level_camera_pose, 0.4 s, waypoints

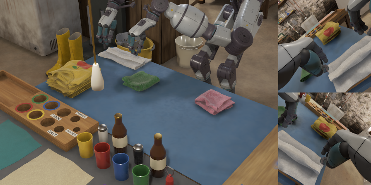R -194 920 1903, -8 99 -9, -54 -12 -83, 10, tips 22 43 153, 30 73 154, 6 74 155. L -39 918 1777, -8 99 -10, 75 12 65, 8, tips 22 -44 153, 30 -72 154, 6 -73 154. Base. Camera 1805, -2 55 84, 100 3 0
R452730726492599491446488417010t500500500i500500500m500500500 L490729694492599490575512565008t500500500i500500500m500500500 B500500500

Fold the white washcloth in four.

R450731723495600494446492416008t500501500i500499500m500498500 L488731693496600494575507565008t500498500i500502500
